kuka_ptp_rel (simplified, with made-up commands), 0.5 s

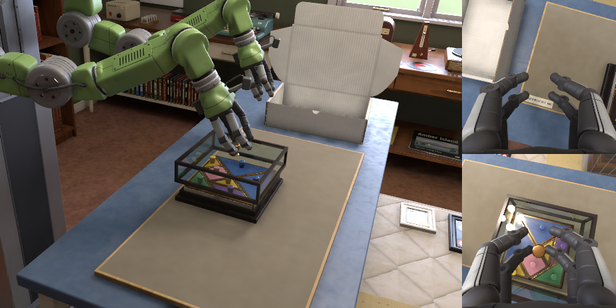R joints -21 -8 76 47 28 -101 127, 621 -7 149, 51 13 -85, 26 -97 0, 33, tips 18 -24 146, 18 24 147, -18 17 147, -18 -18 147. L joints 14 -17 81 60 139 120 -131, 569 319 162, 42 10 -90, 24 -97 0, 34, tips 18 25 146, 18 -25 147, -18 -25 147, -18 25 147. Torso joints 741. Base. Camera 934 -919 620, -31 83 -46, 92 38 6

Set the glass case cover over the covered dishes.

R: PTP_REL {A1 -0.59, A2 -0.91, A3 -1.28, A4 0.41, A5 -1.40, A6 2.36, A7 -0.41}
R: GRIP(32.2)
L: PTP_REL {A1 0.06, A2 -0.08, A3 0.04, A4 0.07, A5 0.04, A6 0.01, A7 -0.05}
L: GRIP(34.0)
